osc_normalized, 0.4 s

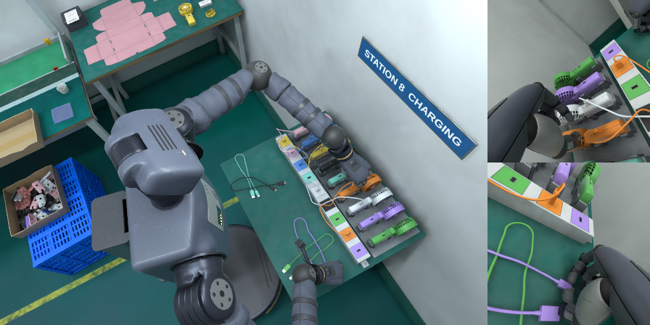R 415 -184 -3, 0 2 -100, 100 -4 0, 1, tips 18 34 106, 19 57 108, 7 43 66, -9 40 59, -21 39 53. L 587 62 157, 20 5 -98, -38 92 -3, 8, tips 15 -31 124, 16 -63 126, 6 -43 74, -10 -40 66, -21 -39 60. Base. Camera 234 -307 1224, -1 47 -88, 96 -25 -14

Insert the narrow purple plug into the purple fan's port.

[-0.010, 0.016, 0.282, 0.000, 0.000, 0.000, 0.99, 0.002, 0.018, -0.004, 0.004, -0.014, -0.005, 0.000, 0.007, -0.012, -0.006, 0.006, -0.004, -0.004, 0.007, -0.007, 0.000, 0.000, 0.000, 0.000, 0.000, 0.000, 0.85, 0.000, 0.000, 0.000, 0.000, 0.000, 0.000, 0.000, 0.000, 0.000, 0.000, 0.000, 0.000, 0.000, 0.000, 0.000, 0.000, 0.000, 0.000]
